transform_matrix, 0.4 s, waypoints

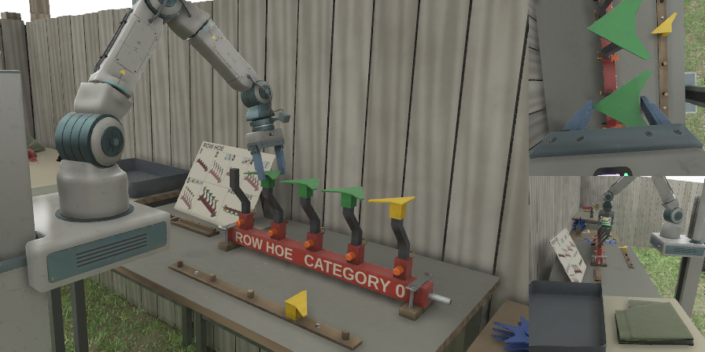R 537 -117 273, 2 -26 -97, -100 -2 -2, 84. Base. Camera -465 -929 552, 75 63 -22, 65 -76 2
matrix: 0.011 -1.000 0.023 0.537 -0.965 -0.017 -0.261 -0.117 0.261 -0.019 -0.965 0.273; gripper: 0.084
base: 0.000 0.000 0.000

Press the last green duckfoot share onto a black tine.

matrix: 0.011 -1.000 0.022 0.536 -0.965 -0.017 -0.261 -0.116 0.261 -0.018 -0.965 0.264; gripper: 0.074
